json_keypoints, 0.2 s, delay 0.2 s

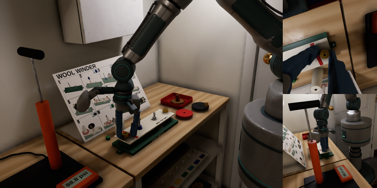R 464 404 64, 7 10 -99, 51 85 12, 34. Base. Camera -129 870 517, 66 -65 -37, -71 -70 -6
{"arm": {"points": [455.9, 392.0, 183.2, 450.0, 381.2, 60.9, 477.6, 427.0, 67.3]}, "base": [0.0, 0.0, 0.000]}

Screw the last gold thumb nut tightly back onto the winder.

{"arm": {"points": [456.2, 390.5, 182.6, 461.5, 379.8, 60.2, 439.8, 428.6, 66.8]}, "base": [0.2, 0.0, 0.000]}
